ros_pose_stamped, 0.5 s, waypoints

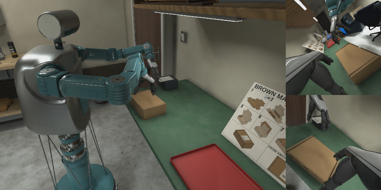R 481 -49 1010, -25 7 -96, 93 28 -22, 96, tips 15 -12 123, 21 106 124, 4 104 126. L 572 179 998, -10 -17 -98, -28 95 -14, 96, tips 15 12 123, 21 -106 124, 4 -106 125. Base. Camera 341 -1019 1496, 12 88 -46, 99 -16 -5
right_pose: {position: {x: 0.4815, y: -0.0490, z: 1.0099}, orientation: {x: -0.596, y: -0.792, z: 0.048, w: 0.125}}
right_gripper: {position: 0.0960}
right_thumb: {thumb_x: 0.0150, thumb_y: -0.0118, thumb_z: 0.1231}
right_index: {index_x: 0.0209, index_y: 0.1056, index_z: 0.1242}
right_middle: {middle_x: 0.0040, middle_y: 0.1038, middle_z: 0.1259}
left_pose: {position: {x: 0.5723, y: 0.1788, z: 0.9985}, orientation: {x: 0.136, y: -0.986, z: 0.078, w: 0.061}}
left_gripper: {position: 0.0960}
left_thumb: {thumb_x: 0.0153, thumb_y: 0.0121, thumb_z: 0.1230}
left_index: {index_x: 0.0214, index_y: -0.1056, index_z: 0.1243}
left_middle: {middle_x: 0.0041, middle_y: -0.1062, middle_z: 0.1253}
base: {forward: 0.0000, left: 0.0000, turn_left: 0.000}

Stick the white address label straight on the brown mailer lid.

right_pose: {position: {x: 0.4912, y: -0.0549, z: 1.0113}, orientation: {x: -0.535, y: -0.836, z: 0.045, w: 0.111}}
right_gripper: {position: 0.0723}
right_thumb: {thumb_x: 0.0149, thumb_y: 0.0029, thumb_z: 0.1247}
right_index: {index_x: 0.0207, index_y: 0.0882, index_z: 0.1255}
right_middle: {middle_x: 0.0041, middle_y: 0.0877, middle_z: 0.1251}
left_pose: {position: {x: 0.5668, y: 0.1927, z: 0.9982}, orientation: {x: 0.215, y: -0.971, z: 0.100, w: 0.024}}
left_gripper: {position: 0.0671}
left_thumb: {thumb_x: 0.0154, thumb_y: -0.0089, thumb_z: 0.1244}
left_index: {index_x: 0.0213, index_y: -0.0883, index_z: 0.1255}
left_middle: {middle_x: 0.0042, middle_y: -0.0883, middle_z: 0.1253}
base: {forward: 0.0002, left: 0.0005, turn_left: -0.001}
